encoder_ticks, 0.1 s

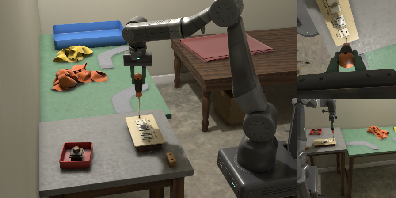R joints 31 27 73 0 79 -106, 454 -313 210, 0 0 -100, 97 -25 0, 31. Torso joints 385. Base. Camera 758 1290 960, -19 -87 -45, -98 22 -1
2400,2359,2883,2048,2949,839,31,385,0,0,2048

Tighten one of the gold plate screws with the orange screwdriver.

2401,2362,2884,2048,2946,1137,22,385,0,0,2048
